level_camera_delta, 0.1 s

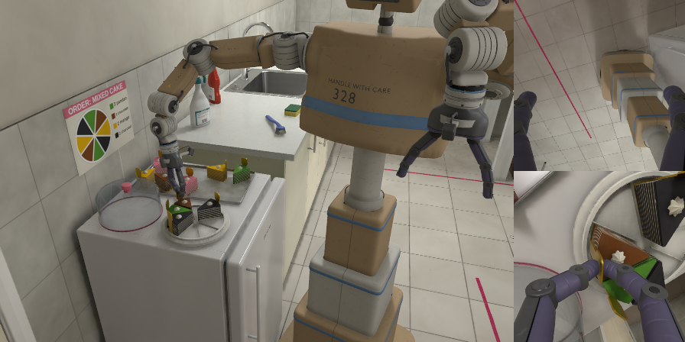R -267 736 1203, 15 97 -17, 61 -22 -76, 0, tips 0 -7 145, 0 7 146. L 338 381 660, 0 100 0, -85 0 52, 126, tips 0 75 146, 0 -74 147. Base. Camera 824, 0 48 88, 100 1 0

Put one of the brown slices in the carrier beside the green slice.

R500499500t500503499i500493498 L500500500500500500500 B500500500
